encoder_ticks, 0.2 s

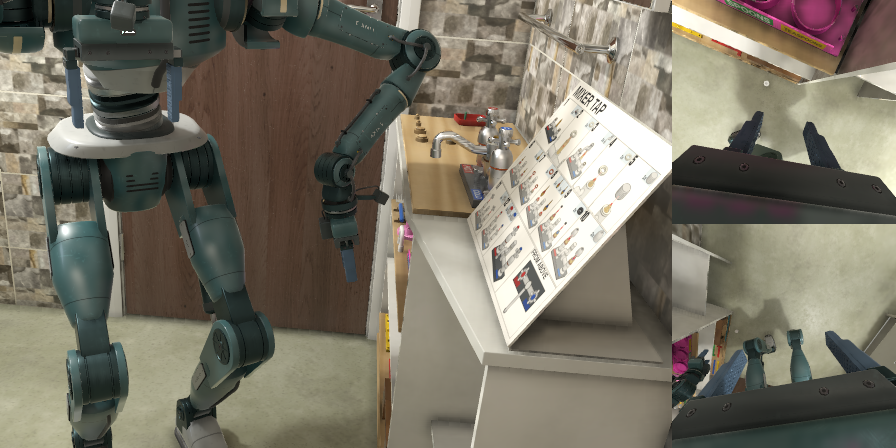R joints 90 37 -72 112 -83 107 -104, 397 -126 968, 0 0 -100, 0 -100 0, 110. L joints 45 70 -108 120 27 -62 144, 234 338 587, 9 19 -98, 91 -40 1, 56. Torso joints 304. Base. Camera 1290 -342 1204, -79 48 -38, 49 87 7
3073,2465,1233,3320,1105,3266,868,110,2560,2839,824,3414,2360,1345,3683,56,304,0,0,2048

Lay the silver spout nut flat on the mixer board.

3073,2465,1233,3320,1105,3266,868,110,2493,2805,807,3313,2276,1416,3712,56,304,0,0,2048
